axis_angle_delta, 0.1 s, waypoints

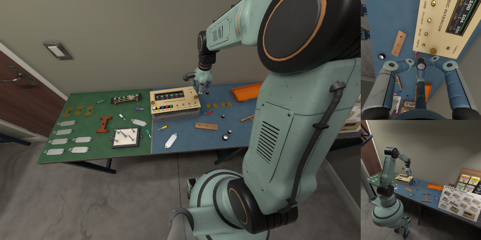R 488 59 223, -1 0 -100, 97 -23 -1, 16, tips 0 -15 146, 14 8 146, -15 8 146. Base. Head -5 60. Camera 36 206 713, 50 -4 -87, -9 -100 0

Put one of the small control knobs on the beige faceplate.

position: 0.0 -0.2 0.0; rotation: 0.11 -0.26 0.96 0.6; gripper: 0.2; thumb: 0.1 1.2 -0.6; index: -1.7 -1.0 -1.0; middle: 1.3 -0.8 -0.7
base: 0.2 2.2 0.0
head: -0.2 -0.2
